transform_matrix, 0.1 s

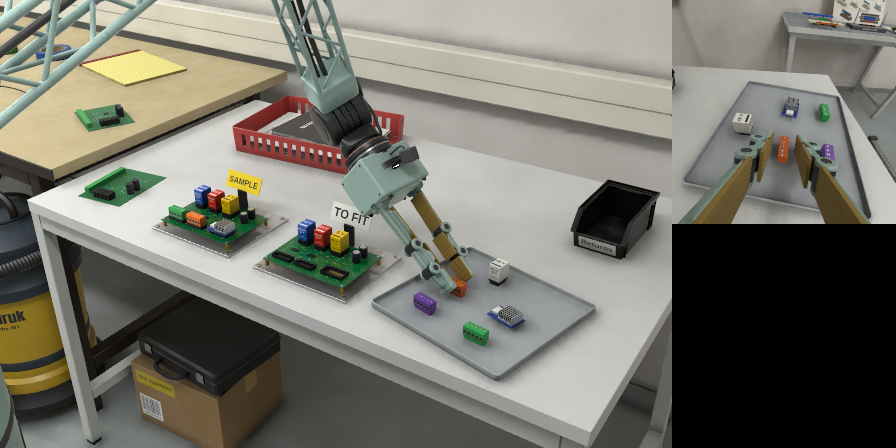R 832 -224 40, -11 -76 -65, -99 15 0, 39. Camera -171 -748 753, 70 53 -48, 60 -80 -3
matrix: -0.099 -0.989 -0.112 0.832 -0.638 0.149 -0.755 -0.224 0.764 -0.003 -0.646 0.040; gripper: 0.039

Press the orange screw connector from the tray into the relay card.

matrix: -0.100 -0.988 -0.113 0.832 -0.642 0.151 -0.752 -0.225 0.760 -0.003 -0.650 0.040; gripper: 0.000
